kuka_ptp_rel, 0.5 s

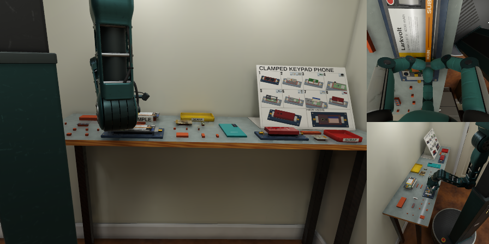R joints -73 -10 129 -31 -92 -136, 210 237 30, 0 -1 -100, -93 -36 0, 5, tips 0 -14 137, 13 8 137, -4 2 131. Torso joints 632. Base. Camera -163 -530 296, 64 72 -28, 75 -66 3

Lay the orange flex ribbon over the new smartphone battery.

PTP_REL {A1 0.15, A2 -0.30, A3 -0.87, A4 0.08, A5 1.07, A6 0.48}
GRIP(7.8)
SET_thumb({thumb_x 0.0, thumb_y -9.5, thumb_z 5.5})
SET_index({index_x 10.5, index_y 7.0, index_z 7.3})
SET_middle({middle_x -1.4, middle_y 0.8, middle_z 0.0})
